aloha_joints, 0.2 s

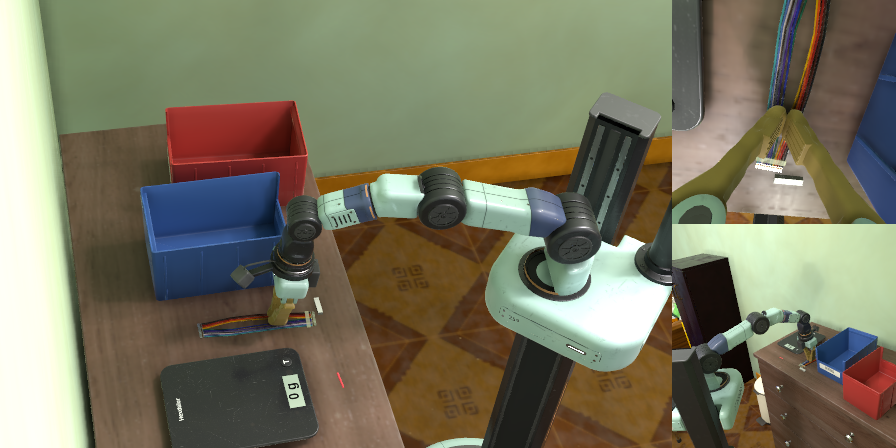R joints 55 65 45 1 61 -5, 315 -360 969, 9 -11 -99, -77 -64 0, 0. Torso joints 810. Camera 1314 228 2385, -62 -31 -72, -51 85 7
[0.959, 1.140, 0.793, 0.009, 1.071, -0.083, 0.00, 0.810]

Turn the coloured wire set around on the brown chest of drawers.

[0.959, 1.145, 0.794, 0.010, 1.066, -0.083, 0.01, 0.810]
